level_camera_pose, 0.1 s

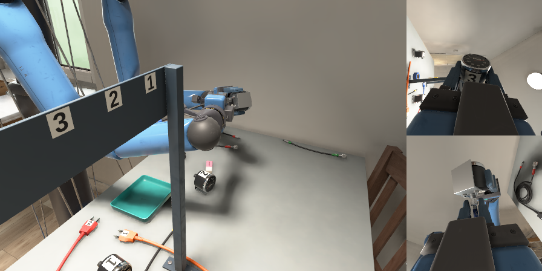R 62 281 733, 24 3 97, 2 100 -3, 22. L 108 285 738, 34 -34 -88, -13 -94 31, 56. Base. Camera 558, 1 48 88, 100 -2 0
R515570433524503597502600497022 L527571435534466412487406531056 B500500500

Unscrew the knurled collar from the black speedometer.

R515571433528462588484589543022 L527571435534466412488406531047
